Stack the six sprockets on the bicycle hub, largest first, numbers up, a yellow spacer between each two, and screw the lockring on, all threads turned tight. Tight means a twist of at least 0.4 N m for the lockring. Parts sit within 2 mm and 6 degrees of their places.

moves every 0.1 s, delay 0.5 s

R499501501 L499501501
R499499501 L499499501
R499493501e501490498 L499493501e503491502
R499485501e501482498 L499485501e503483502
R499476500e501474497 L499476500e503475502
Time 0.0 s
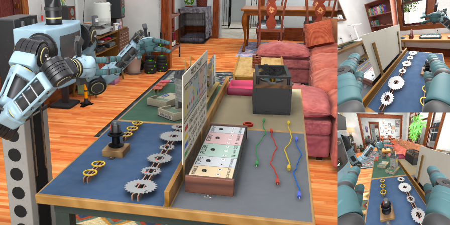C517 R445575631542507591591499458112t519434631i519566631m481566631r481434631e369618612 L483585757526507404404515475112t519566631i519434631m481434631r481566631e412634810

R499469500e503469496 L499469500e506470503
R499467500e503467496 L499468500e506469503
R499467501e502467496 L499468501e506468503
R499470501e501468497 L499471501e504469502
R499472501e501469498 L499472501e503470502
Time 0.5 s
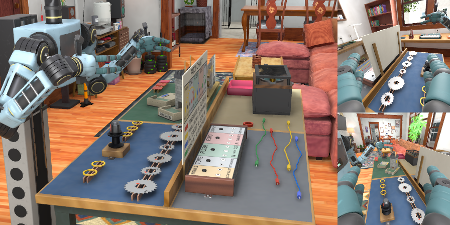C517 R445573631542507591591499458112t519434631i519566631m481566631r481434631e369617612 L483583757526507404404515475112t519566631i519434631m481434631r481566631e412632810

R499472501e501469498 L499472501e503470502
R499472501e501469498 L499472501e503470501
R499472501e501469498 L499472501e502470501
R499473501e501469499 L499473501e502470501
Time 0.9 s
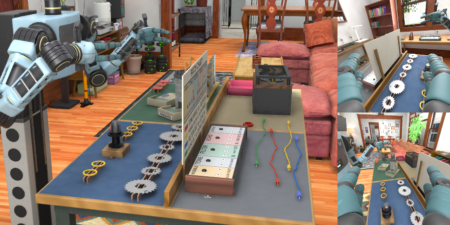C517 R445562631542507591591500458112t519434631i519566631m481566631r481434631e369605611 L483572757526507404404515475112t519566631i519434631m481434631r481566631e413621810

R498476501e500471500 L499476501e500471500
R498482501e499476501 L499482501e499475499
hold
hold
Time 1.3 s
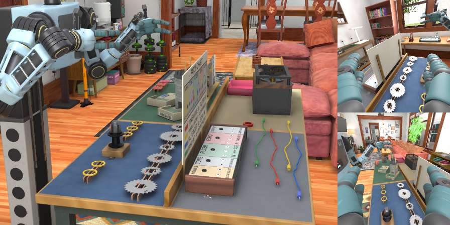C517 R445552631542507591591499458112t519434631i519566631m481566631r481434631e369596611 L483563757526507404404515475112t519566631i519434631m481434631r481566631e413612810

hold
hold
hold
B500495500
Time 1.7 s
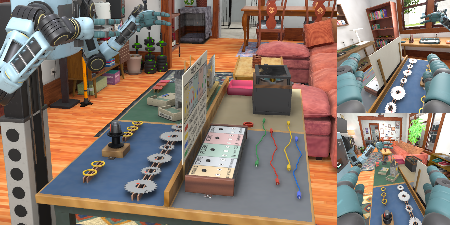C517 R444545631542507591591499458112t519434631i519566631m481566631r481434631e369588612 L483555757526507404404515475112t519566631i519434631m481434631r481566631e412604810

B501484499
B501469498
R498502494 B501456497
B502447497
B502443496
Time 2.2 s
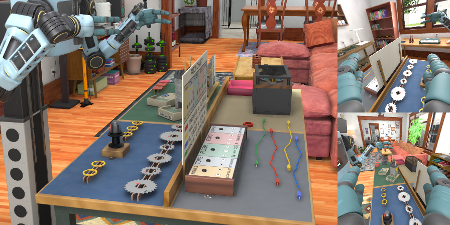C517 R445544631542507591591500458112t519434631i519566631m481566631r481434631e369588612 L483555757526507404404515475112t519566631i519434631m481434631r481566631e412603810

B502446497
B501454497
L499501504 B501465498
B501478499
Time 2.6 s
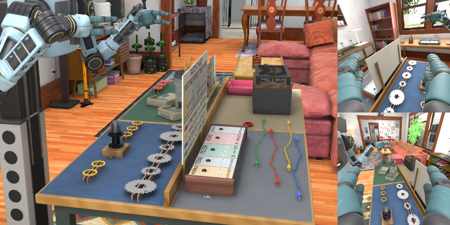C517 R443544621542507590591499458112t519434631i519566631m481566631r481434631e367588602 L482555747525507404404515476112t519566631i519434631m481434631r481566631e410603799

hold
hold
hold
hold
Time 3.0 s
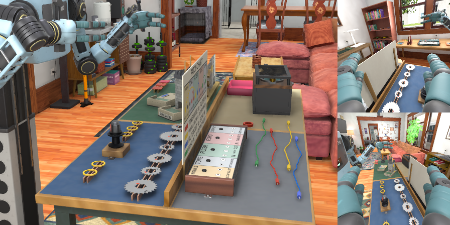C517 R437545595543507590590500457112t519434631i519566631m481566631r481434631e361588577 L477555721525507403404515477112t519566631i519434631m481434631r481566631e407603774

hold
hold
hold
hold
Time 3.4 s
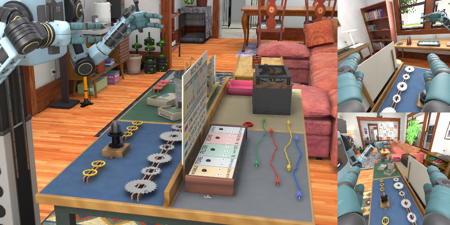C517 R436544592543507590590500457112t519434631i519566631m481566631r481434631e360588574 L476555717525507403404515477112t519566631i519434631m481434631r481566631e406603771

hold
hold
hold
hold
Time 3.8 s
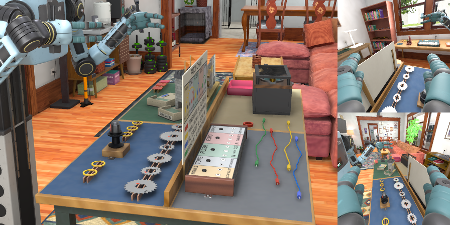C517 R436544593543507590590499457112t519434631i519566631m481566631r481434631e360588575 L477555718524507403404515477112t519566631i519434631m481434631r481566631e406603772

R504514500495500502500t500503500i500497500m500497500r500503500 L502511498505500500500
R510527500489500503500t500505500i500495500m500495500r500505500 L505522497510500500500
R517543500482500505500t500505500 L510536494517501501500
R521553500478499507500t500504501i500494502m500494502r500506502 L512544493521501501500
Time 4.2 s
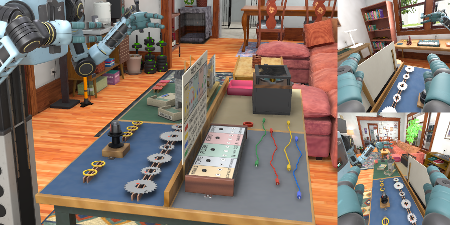C517 R436544593543507590590499457112t519434631i519566631m481566631r481434631e360588575 L477555718524507403404515477112t519566631i519434631m481434631r481566631e406603772

R523559499476499508500t500512502i500481503m500481503r500519503 L514549492524501501500
R524562499475499509500t500503501i500495501m500495501r500505501e502481485 L514551491524501501500
R524563498474499509500t500508501i500488501m500488501r500512501e503479484 L514552491525502501500
R524563499473499509500t500494498i500509497m500509497r500491497e505477483 L514552491525502501500
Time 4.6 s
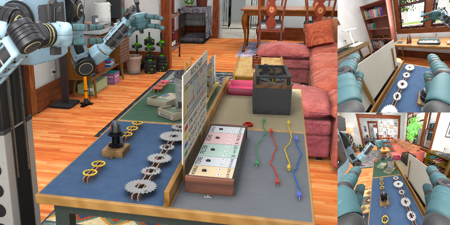C517 R437547592543511590590499457110t519437631i519563631m481563631r481437631e360587574 L477557717524511404404516477112t519566631i519434631m481434631r481566631e406603772

R524563499473499509500t500494498 L514552491525502501500
R525563499474498508500 L515552491525502501500
R525563499474498508500i500505499m500505499r500495499 L515552491525503501500
R525563499474498508500 L515552491525503502500e531487502
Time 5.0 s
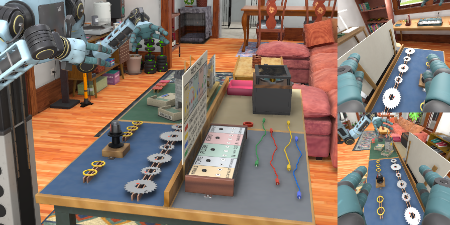C517 R445565592540535585591496459088t519446633i519551634m481551634r481449634e361584571 L482572715523533408403519483112t519566631i519434631m481434631r481566631e408600778

R525563498474498509500 L515552491525503502500e533490496
R525563499474498509500 L515551490525503502500e534494490
R525563499474498509500 L514552490525504502500e535496485
R526563500474498509500 L515551489524504503500e535498479
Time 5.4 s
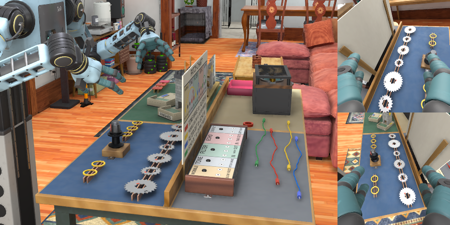C517 R454588592532563570593493463102t519441631i519558631m481558631r481442631e365576565 L487591711519559422403522492112t519566631i519434631m481434631r481566631e416594783

R526562500474497509500 L514552489524505503500e534500474
R526562501475497510500 L515551489524505503500e533500469
R526563501475497510500 L514552489524505503500e532501465
R525562502475497510500 L515552489524505503500e530501462
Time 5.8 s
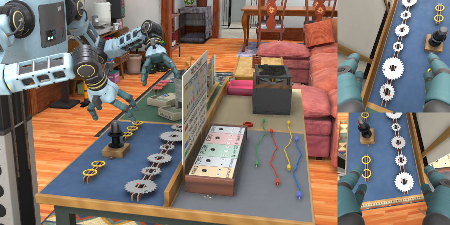C517 R461609591523583551595494468104t519440631i519560631m481560631r481440631e374575564 L492608708515579440402520502112t519566631i519434631m481434631r481566631e425592781

R520558502477497509500 L514552489524505504500e529500458
R514549503480497507500 L513552490524505504500e527499456
R507533502486498505500 L509547492522504504500
R503518502492499502500 L505540494518504503500
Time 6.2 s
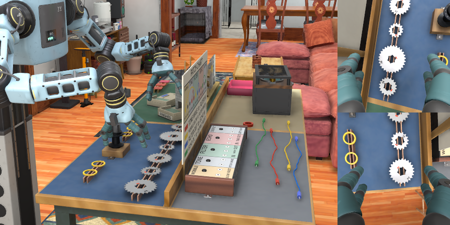C517 R469629590512595528596496473104t519440631i519560631m481560631r481440631e388582570 L497624705509592462402514511112t519566631i519434631m481434631r481566631e435592772

L502527497512502502500
hold
L499506500
hold
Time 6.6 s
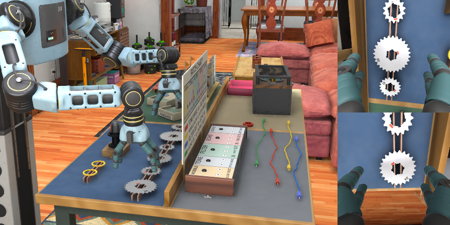C517 R475647589501600505597500477104t519440631i519560631m481560631r481440631e399586578 L502641702502599487402505519112t519566631i519434631m481434631r481566631e444592759

hold
hold
hold
hold
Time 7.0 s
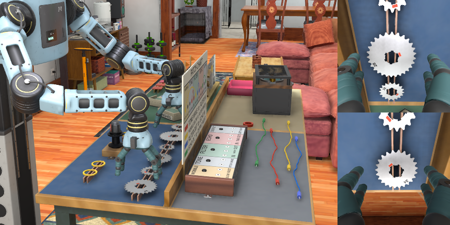C517 R476649589500600500597500477104t519440631i519560631m481560631r481440631e400586579 L503650701500600500403500522112t519566631i519434631m481434631r481566631e446592753

R499501501 L498501501
hold
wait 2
R500509498 L501509500
R502518496 L503518500
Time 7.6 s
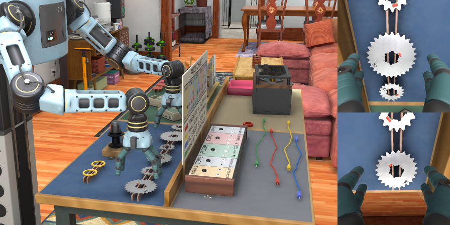C517 R476649590500600500597500477104t519440631i519560631m481560631r481440631e400586579 L503650701500600500402500522112t519566631i519434631m481434631r481566631e446592753

R503525496 L503525500500501499500
R503527497 L503527500
R501524499 L501524500
R500518499 L500519501e503497497
R499511500 Le504496500
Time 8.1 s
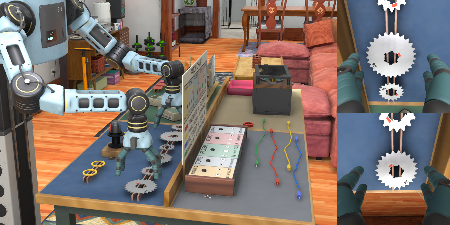C517 R476651589500600500597500477104t519440631i519560631m481560631r481440631e401587579 L503651701500600500402500522112t519566631i519434631m481434631r481566631e446592753

hold
hold
hold
hold
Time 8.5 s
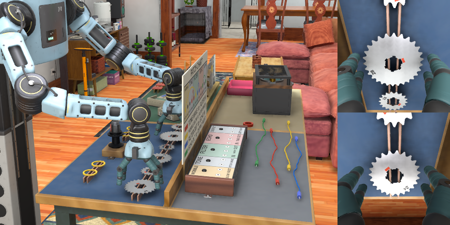C517 R477659588500600500597500477104t519440631i519560631m481560631r481440631e402588582 L504659701500600500403500523112t519566631i519434631m481434631r481566631e446593751

Rt500505500i500495500m500495500r500505500 Lt500495500i500505500m500505500r500495500
hold
Rt500505500i500495500m500495500r500505500 Lt500495500i500505500m500505500r500495500
Rt500505500i500495500m500495500r500504500 L499501500t500499501i500501501m500502501r500499501
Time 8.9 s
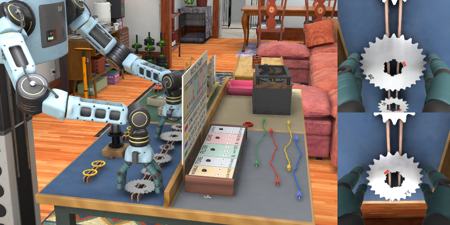C517 R477660588500600500597500477104t519440631i519560631m481560631r481440631e402588582 L504661701501600500403500523112t519566631i519434631m481434631r481566631e447592751

Rt500505500i500495500m500495500r500504500 Lt500494502i500510503m500510503r500491503
Rt500501500i500499500m500499500r500505500 Lt500488503i500519504m500519504r500482504
Rt500503501i500496501m500496501r500503501 Lt500485503i500523504m500524504r500476504
Rt500509501i500487501m500487501r500511501 Lm500523504
Rt500514501i500478501m500478501r500519501 Li500522504r500478504
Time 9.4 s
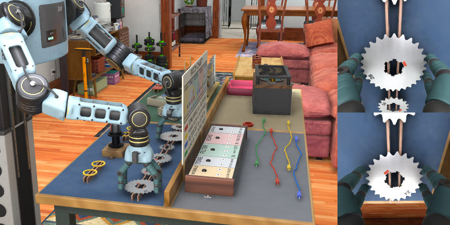C517 R477660588500600500597500477093t519446631i519555631m481555631r481445631e402588582 L504661701501600500403500523109t519562631i519437631m481437631r481562631e447592751

Rt500515501i500476501m500476501r500522501
R500498501 L500498501
R500493501i500478501m500478501 L499491501
R500486501 L495479498500501500500
R499478500e498496494 L486465493500503500500
R499478500 L474456486500506500500
R499484500 L463452480500509500500
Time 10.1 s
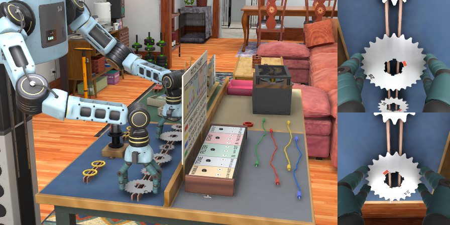C517 R477660588500600500597500477087t519449631i519552631m481552631r481448631e402588582 L504661701501600500403501523106t519560632i519439632m481439631r481561632e447592751

R499492501 L456453475500512501500e504493510
L452454473500513501500e507491506
L448458471500513501500e511487503
L445463469500513501500e511489497
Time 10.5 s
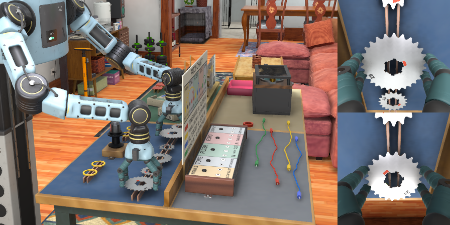C517 R477657588500600500597500477087t519449631i519552631m481552631r481448631e402588581 L503655701501600500403501524105t519560632i519439632m481439632r481561632e447592753

L441472467500514501500e513489492
L438482466500514501500e514490486
L435491465500514501500e513492481
R499500500 L434497464500513501500e512493475
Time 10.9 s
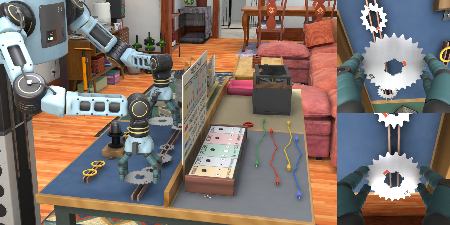C517 R477653588500600500597500477087t519449631i519552631m481552631r481448631e401587580 L491640693501600500406501534105t519560632i519439632m481439632r481561632e447590757

L440503467500512501500e509495473
L450510473500510501500e505499475
L465512481500507501500
L479510490
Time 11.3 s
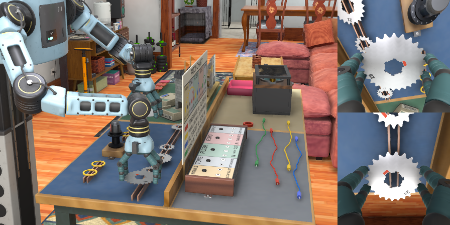C517 R477653588500600500597500477087t519449631i519552631m481552631r481448631e401587580 L471630682501600500413501549105t519560632i519439632m481439632r481561632e451587754

L491505496499502501500
hold
hold
L499501501
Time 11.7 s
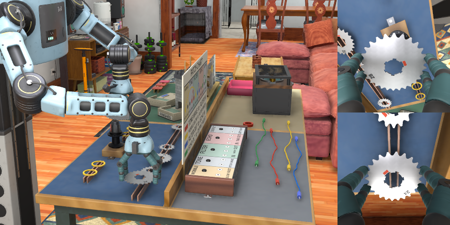C517 R477653588500600500597500477087t519449631i519552631m481552631r481448631e401587580 L453631672501600500420500560105t519560632i519439632m481439632r481561632e453586747

hold
L499505500500501500500
L500509500500502500500t499487503i501521504m501522504r501480504
L500512500
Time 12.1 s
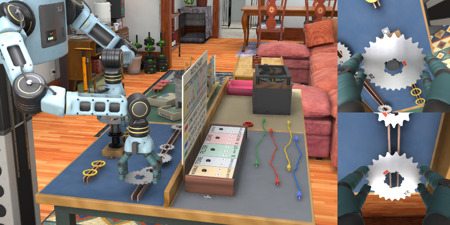C517 R477653588500600500597500477087t519449631i519552631m481552631r481448631e401587580 L450633670500600500421500562105t519560632i519439632m481439632r481561632e453587746

L500511501
L500508501t499486503i501521504m501522504r501479504
L499505501
L499503501
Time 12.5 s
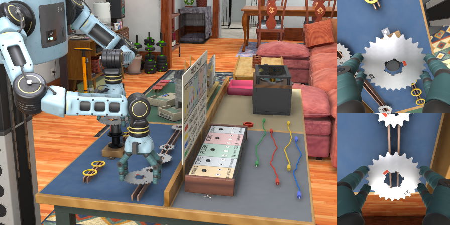C517 R477653588500600500597500477087t519449631i519552631m481552631r481448631e401587580 L450634669500600500422500562105t519560632i519439632m481439632r481561632e453587746

L499503501
hold
L499503501
hold
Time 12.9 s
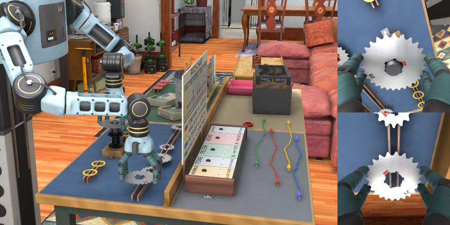C517 R477653588500600500597500477087t519449631i519552631m481552631r481448631e401587580 L450637669500600500422500563105t519561632i519439632m481439632r481561632e452588746

hold
hold
hold
L499506501
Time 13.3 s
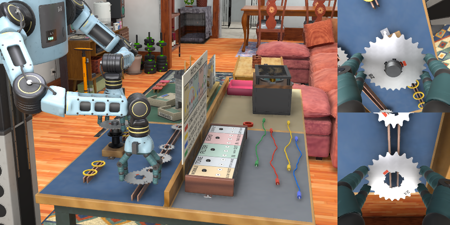C517 R477653588500600500597500477087t519449631i519552631m481552631r481448631e401587580 L450637669500600500422500563105t519560632i519439632m481439632r481561632e452588746

Ri501478501m501478501r501522501 L499512501
Rt499515501i501478501m501478501r501522501 L499517501
Ri501478501m501478501r501522501 L499518501
Ri501478501m501478501r501521501 L499514501
Ri501477501m501477501r501521501
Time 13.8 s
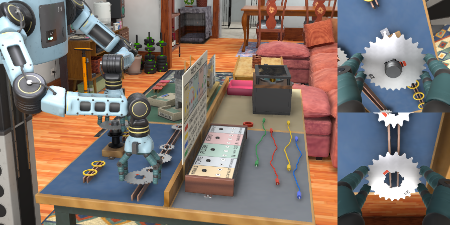C517 R477653588500600500597500477087t519449631i519552631m481552631r481448631e401587580 L450638669500600500422500563105t519560632i519439632m481439632r481561632e452588746

Ri501477501m501477501r501521501
Ri501477501m501477501r501521501
Ri501478501m501477501r501521501 Li501522504m501523504r501479503
Ri501478501m501477501r501521501
